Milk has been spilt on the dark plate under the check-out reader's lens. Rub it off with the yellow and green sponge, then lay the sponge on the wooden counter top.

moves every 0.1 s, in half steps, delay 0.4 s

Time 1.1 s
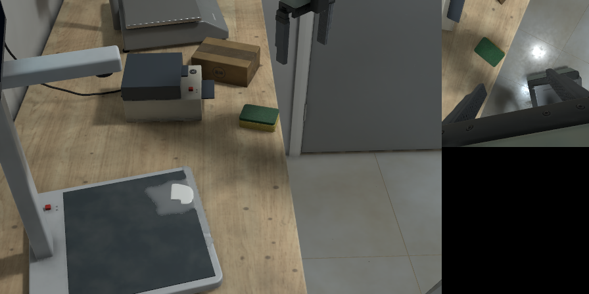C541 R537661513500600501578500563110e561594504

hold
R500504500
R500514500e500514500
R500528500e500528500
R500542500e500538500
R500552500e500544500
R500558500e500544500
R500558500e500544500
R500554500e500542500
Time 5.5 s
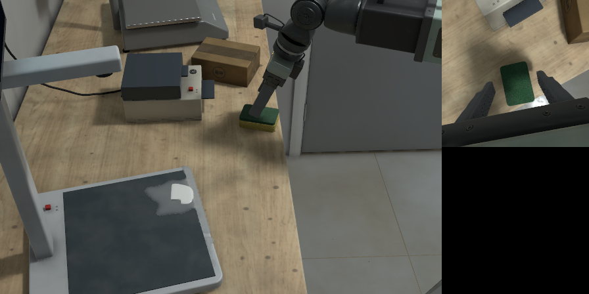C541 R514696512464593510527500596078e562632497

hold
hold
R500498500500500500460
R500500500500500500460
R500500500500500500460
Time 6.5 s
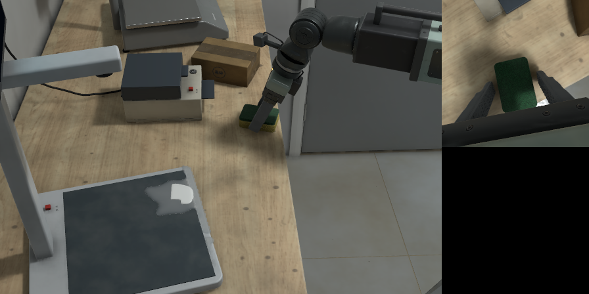C541 R514705512464593510527500596077e562643497

hold
R500500500500500500497
hold
hold
R500496500
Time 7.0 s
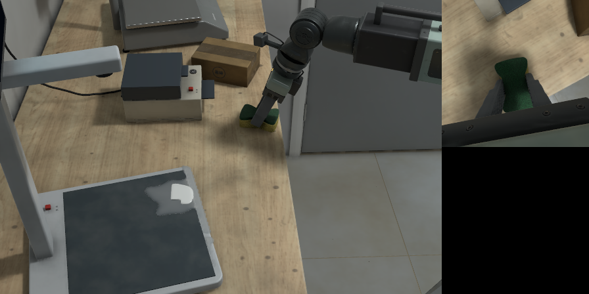C541 R514705512464593510527500596039e562643497

R500486500e500484500
R500470500e500470500
R500456500e503460499
R500454500e501456498
R500460500e500460500
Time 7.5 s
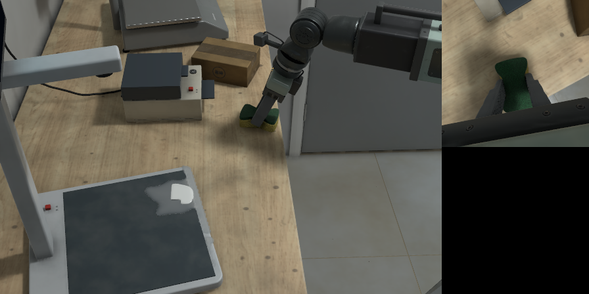C541 R514704512464593510527500596038e562642497

R500478500e500478500
hold
hold
hold
hold
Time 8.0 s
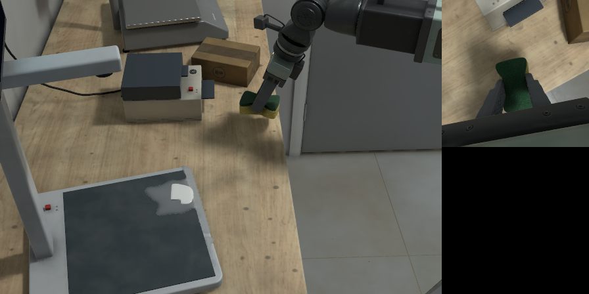C541 R514694512464593510527500596038e562632497

R494500494
R486500484500498500500
R475500472500494500500
R462498459502492501500
R447496445501490503500
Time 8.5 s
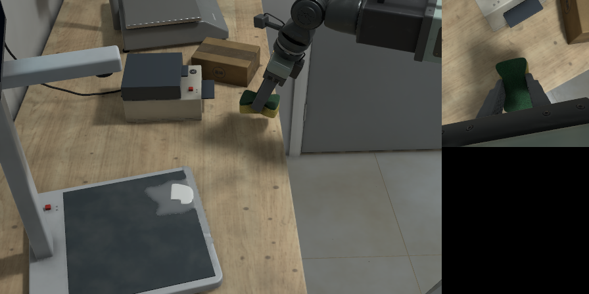C541 R514694512464593510527500596038e562632497

R437496434500488504500
R432496428500488504500
R429496425501488503500
R431498426499488502500
R431500426498488499500
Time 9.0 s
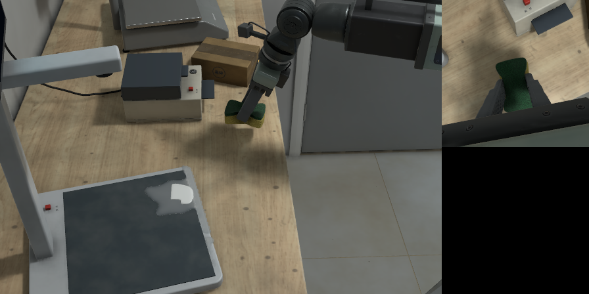C541 R504693501462592508521500598038e555632490

R433502429499488497500
R437502432499488497500
R446502440499490497500
R457502452498494499500
R472500470498496499500
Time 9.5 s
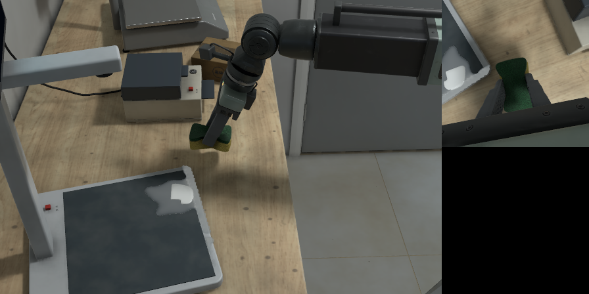C541 R485693480461592504510500600038e538632476

R483498482
R491498492499498502500
hold
hold
hold
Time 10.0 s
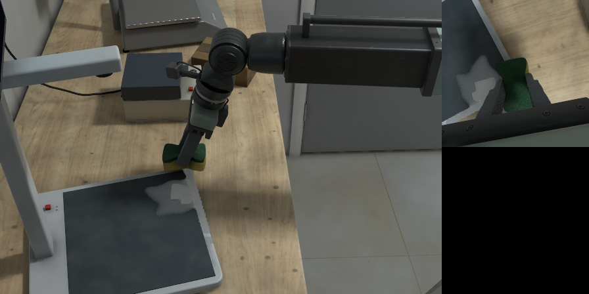C541 R473694468463593501503500600038e523632465

R500500500
R500510500e498510499
R500524500e501524498
R500534500e501534498
R500532500e500532500
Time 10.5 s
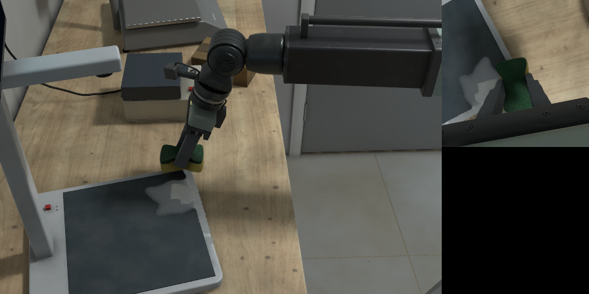C541 R472694466462593501502500600038e523632465

R500518500e498518499
hold
R500500500
hold
hold
